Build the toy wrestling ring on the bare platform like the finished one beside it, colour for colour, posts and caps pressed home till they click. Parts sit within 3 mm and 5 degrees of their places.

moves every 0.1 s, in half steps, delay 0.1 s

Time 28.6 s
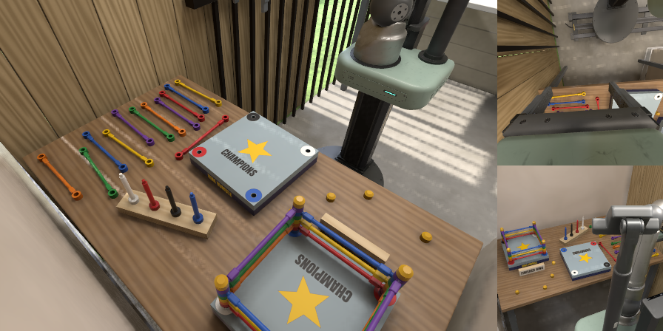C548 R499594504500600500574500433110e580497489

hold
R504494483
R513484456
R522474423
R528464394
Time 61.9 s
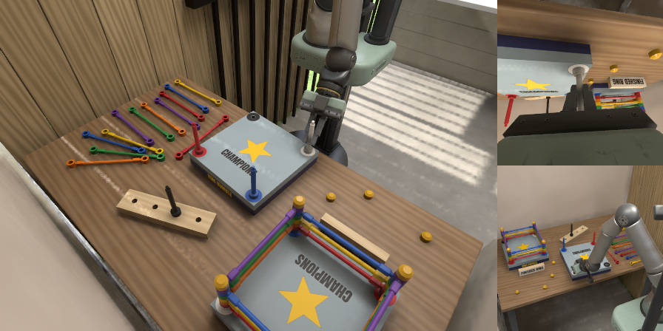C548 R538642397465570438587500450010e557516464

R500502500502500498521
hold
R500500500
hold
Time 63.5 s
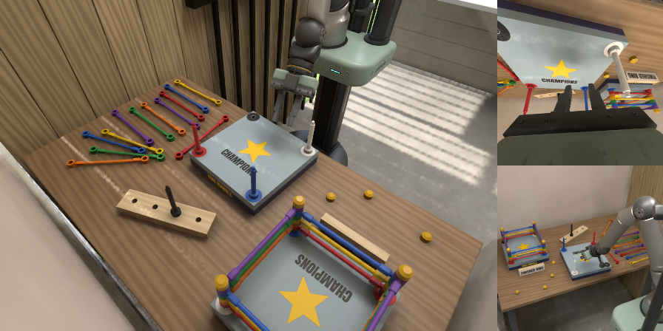C548 R517630403471578444589500454031e550507480

R388480438511494495500
R390480438511494495500
R390482436511494495500
R390484436509494495500
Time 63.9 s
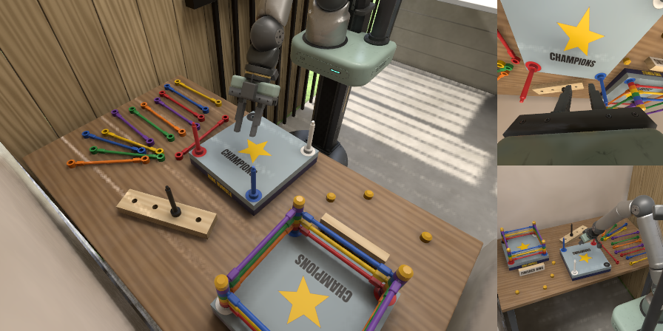C548 R492626389477584450591501459031e539513476

R392488434509494495500
R397506427508496497500
R405524420506498497500
R418546415502498498500
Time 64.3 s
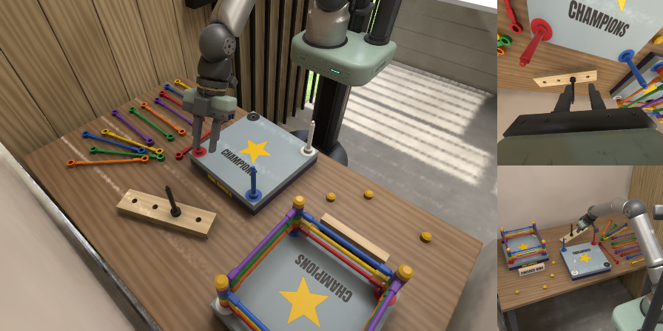C548 R469626374482588456592500462031e525527466

R432562415
R450558427
R466542445498500502500
R485520472
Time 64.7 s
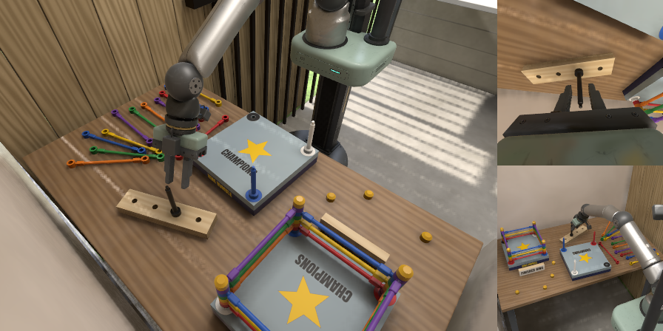C548 R455638358483589457593500463031e515553453

R497508488
hold
hold
hold
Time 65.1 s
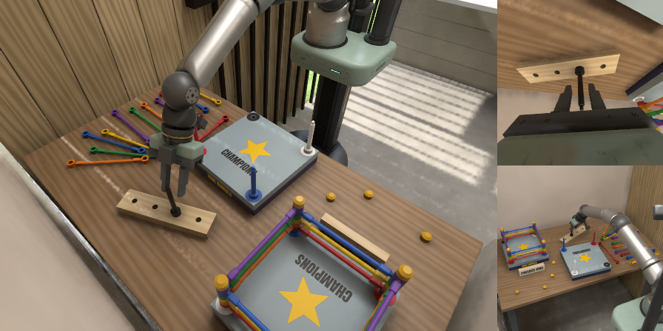C548 R454640355482588456593500463031e514560451

hold
hold
R500498498
hold
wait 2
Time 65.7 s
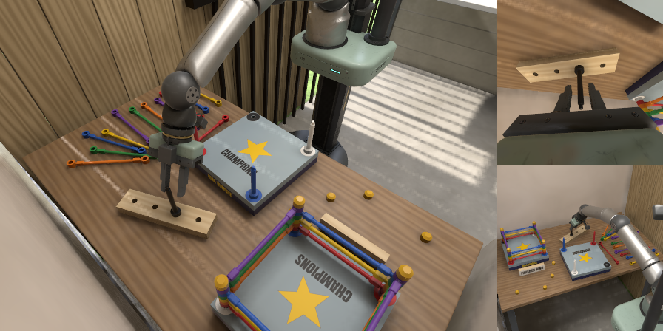C548 R454639355482588456593500463031e514560451

R497518492
R494534485
R492542481
R492536483
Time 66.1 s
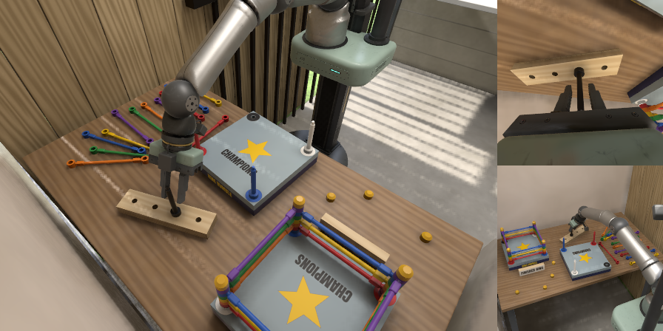C548 R453644353482588456593500463031e514565449

R495524489
R500508496
hold
R500500500500500500468
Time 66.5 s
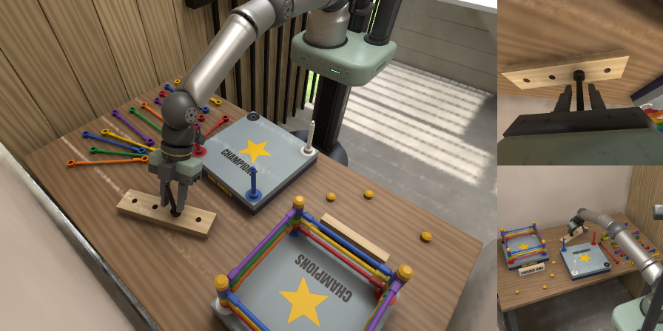C548 R452648351482588456593500463031e513573448

hold
hold
hold
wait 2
R500474500
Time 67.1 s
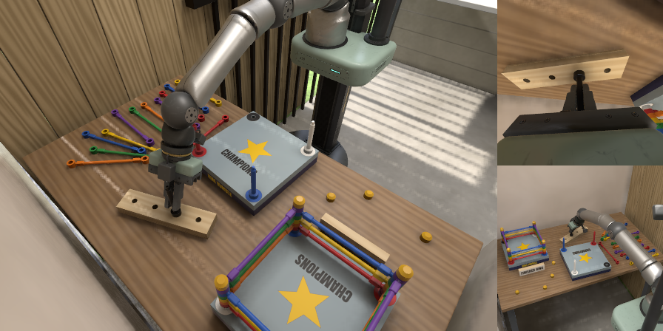C548 R452649351482588456593500463010e513573448

R500452500
R500448500
R502460504
R513458523500496500500
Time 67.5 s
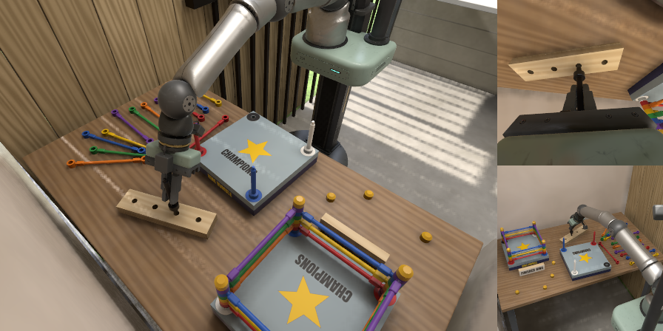C548 R452642351482588456593500463010e514568448

R525460547502490500500
R540472574502486498500
R552490591502484498500
R560496604502482500500
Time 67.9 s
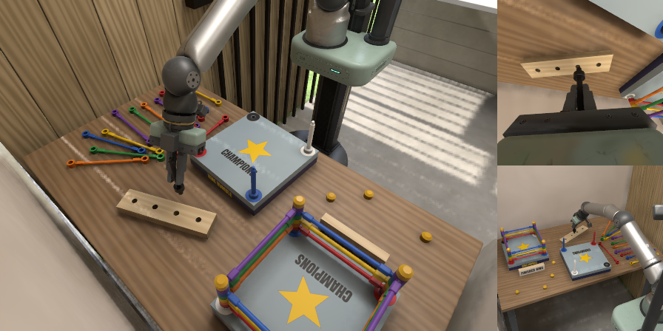C548 R457633360485588456595500469010e515549456

R564498608502480498500
R565498610502480498500
R563496610502480498500
R565496610502480498500
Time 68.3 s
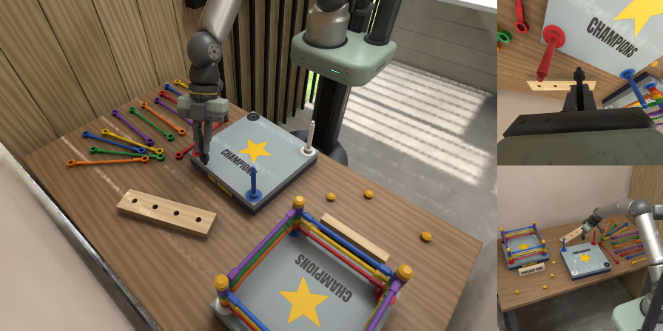C548 R471632384491588454598500482010e515528473

R563498610502480498500
R563498610502480498500
R562496608500480498500
R564496608500480498500
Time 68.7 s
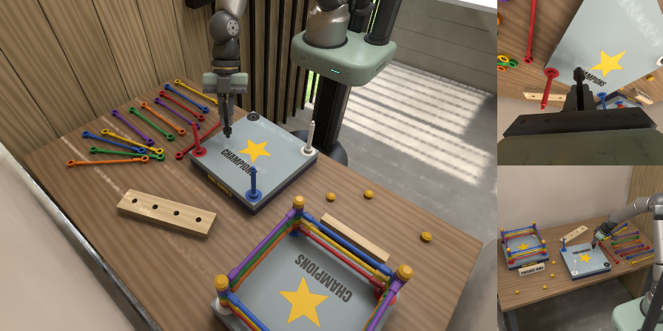C548 R483631405498589454600500495010e516516493

R562496608500482498500e512468587
R555502593498484498500e508478576
R542510572498486498500e499492561
R523524542e481508532
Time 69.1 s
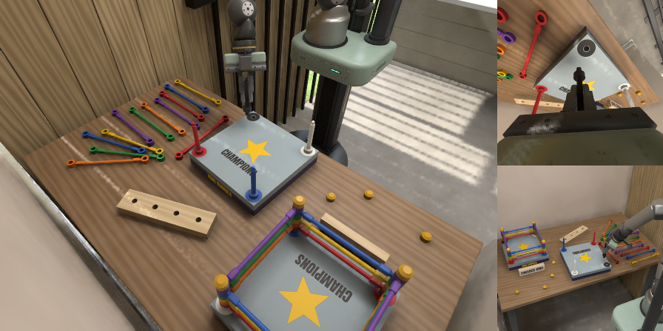C548 R498630430504588453599501510010e518509512

R508538513
R500530500
R500512500
hold
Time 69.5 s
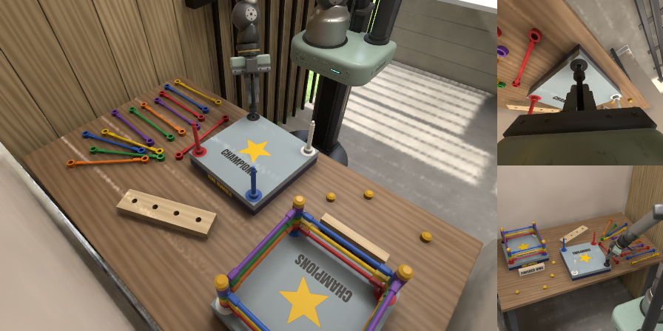C548 R501636436507588453599500514010e513512515

hold
hold
R500504500
R500508500
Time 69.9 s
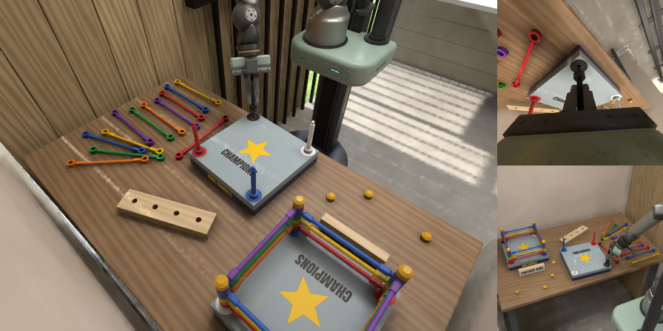C548 R501636436507588453599500514010e513512515

R500510500
R500510500
R500512500
R500512500
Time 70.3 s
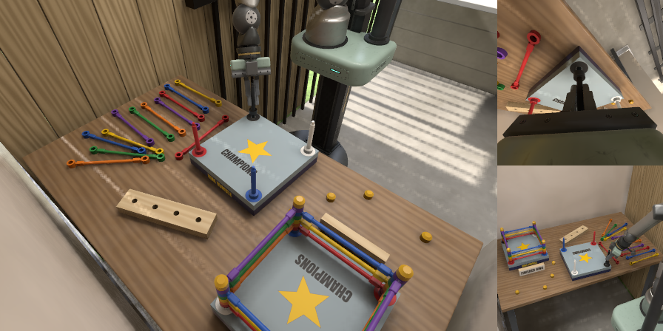C548 R501638436507588453599500514010e511513514

R500512500
R500510500
R500510500
R500510500
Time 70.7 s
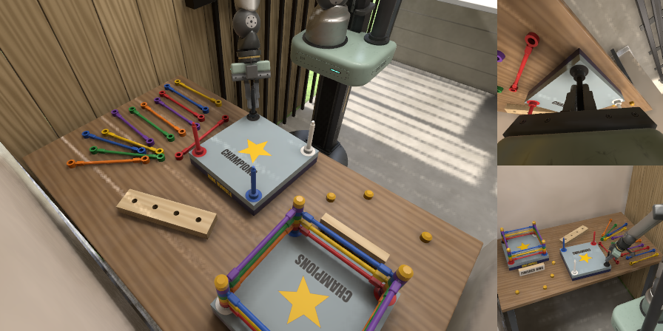C548 R501641436507588453599500514010e509515514

R500512500
R500512500
R500514500
R500520500
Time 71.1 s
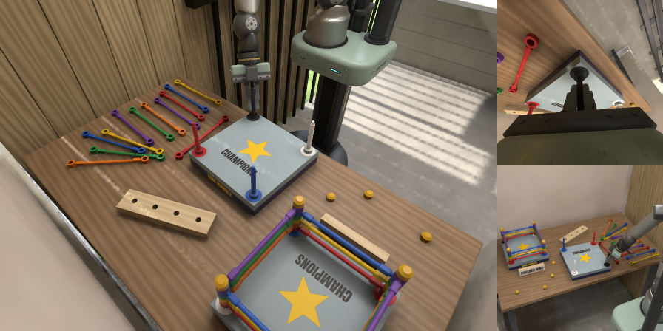C548 R501642436507588453599500514010e507516513

R500520500500500500500
hold
hold
R500510500
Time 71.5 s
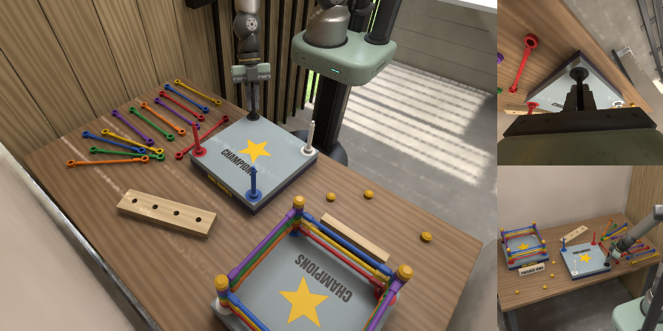C548 R501643436506588453599500514010e508516513

R500502500500500500521
R500500500
hold
hold
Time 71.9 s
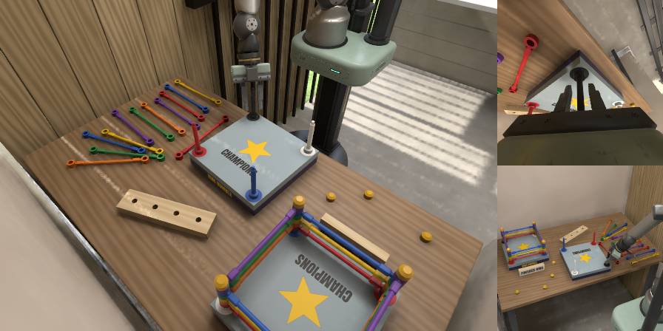C548 R501643436506588453599500514031e508516513

R500494502
R497476512
R494458523
R489454531
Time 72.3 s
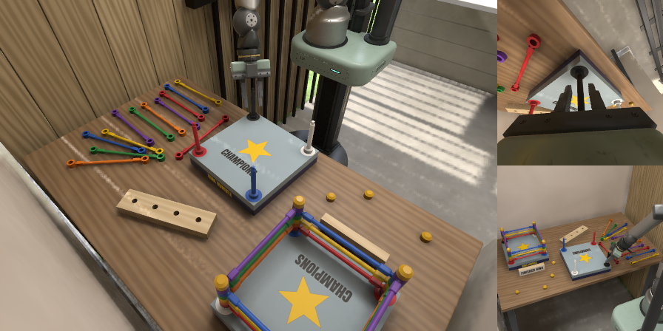C548 R501639438506588453599500514031e509515515

R480462536502502500492
R463472546508510495500
R449484550517522490500
R446500540527538487500
